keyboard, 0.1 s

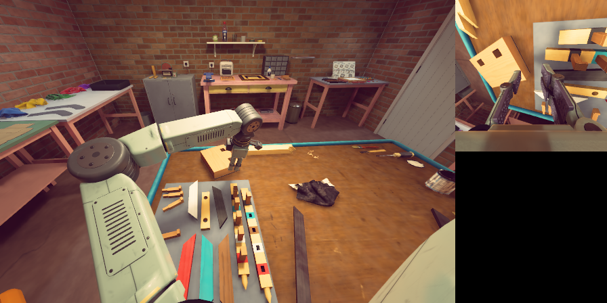R 25 417 501, -14 94 30, 1 31 -95, 38. Base. Head -29 36. Camera 578, 0 58 81, 100 0 0

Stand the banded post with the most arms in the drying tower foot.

> r2 s7 e4 j1
